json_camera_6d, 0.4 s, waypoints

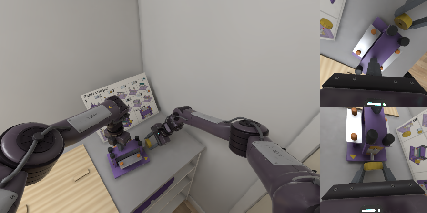R -59 201 828, -64 59 50, -46 -81 38, 50. L -191 203 732, 0 77 64, 89 29 -35, 0. Base. Camera 735, 0 -77 -64
{"right": {"position": [-0.059, 0.201, 0.828], "rotation": [-0.623, -0.014, -0.782, -0.456, -0.806, 0.377], "gripper": 0.050}, "left": {"position": [-0.191, 0.203, 0.732], "rotation": [0.453, -0.567, 0.688, 0.891, 0.292, -0.347], "gripper": 0.000}, "base": [0.000, 0.000, 0.000]}

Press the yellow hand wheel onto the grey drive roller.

{"right": {"position": [-0.066, 0.208, 0.831], "rotation": [-0.624, -0.014, -0.781, -0.455, -0.806, 0.377], "gripper": 0.042}, "left": {"position": [-0.189, 0.211, 0.740], "rotation": [0.458, -0.567, 0.684, 0.889, 0.295, -0.351], "gripper": 0.000}, "base": [0.000, 0.000, 0.000]}
